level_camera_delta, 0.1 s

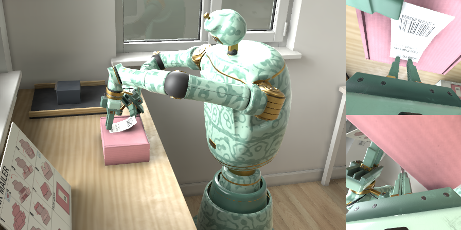R -134 727 1441, 14 5 -99, 56 82 12, 0. L -224 745 1383, -20 98 -5, 23 0 -97, 20. Base. Camera 839, 2 45 89, 100 -4 0

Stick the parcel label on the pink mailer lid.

R500500500500500500500 L500506500500500500500 B500500500
